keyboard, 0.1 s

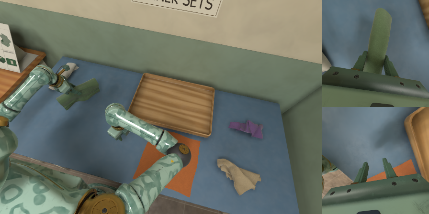R -147 771 312, 0 100 0, 56 0 83, 41. L -448 769 581, 33 90 29, 65 0 -76, 46. Base. Camera 874, 4 85 53, 100 -5 0

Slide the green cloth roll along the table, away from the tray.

L> a7 w10 q3 x5
